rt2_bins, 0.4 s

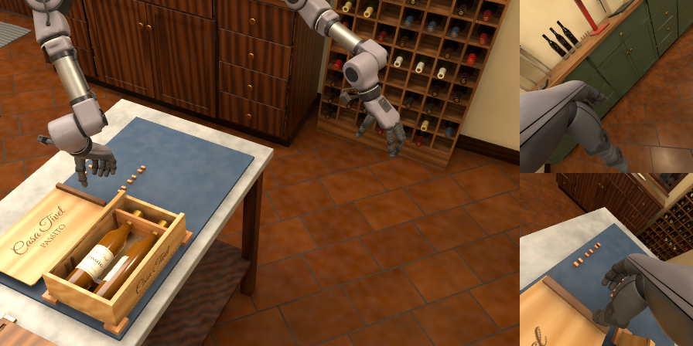R 66 -575 96, 6 -17 -98, -35 92 -18, 46, tips 15 16 125, 23 77 126, 5 77 126, -14 78 122, -35 78 110. L 617 15 160, 0 0 -100, -100 0 0, 96, tips 15 12 123, 26 -105 124, 5 -106 125, -16 -106 122, -40 -102 103. Base. Camera 1063 -1147 1115, -44 59 -68, 78 63 5

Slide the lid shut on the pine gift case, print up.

0 117 107 123 124 126 122 133 128 128 128 128 128 128 128 128 128 128 128 128 128 128 128 128 128 128 128 128 128 0 128 128 128 128 128 128 128 128 128 128 128 128 128 128 128 128 128 128
